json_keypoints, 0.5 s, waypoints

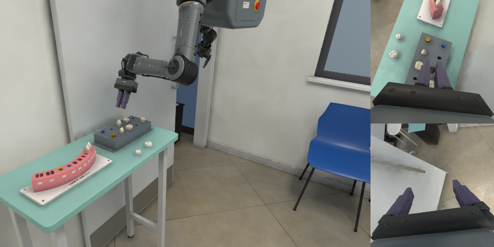R 360 -243 264, 51 -19 -84, -77 -54 -35, 94. L 266 436 163, -17 48 -86, 94 33 0, 16. Base. Camera -683 1121 618, 57 -70 -42, -76 -65 6
{"right": {"points": [298.3, -220.3, 364.0, 403.6, -212.7, 283.4, 315.9, -273.7, 243.7]}, "left": {"points": [285.7, 378.5, 266.3, 282.5, 442.0, 163.0, 248.8, 430.3, 163.0]}, "base": [0.0, 0.0, 0.000]}

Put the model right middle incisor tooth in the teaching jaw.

{"right": {"points": [298.7, -220.4, 364.2, 404.1, -212.9, 283.6, 316.4, -273.9, 243.9]}, "left": {"points": [214.2, 568.3, 265.7, 191.5, 626.6, 162.8, 174.0, 616.3, 162.8]}, "base": [0.0, 0.1, 0.000]}
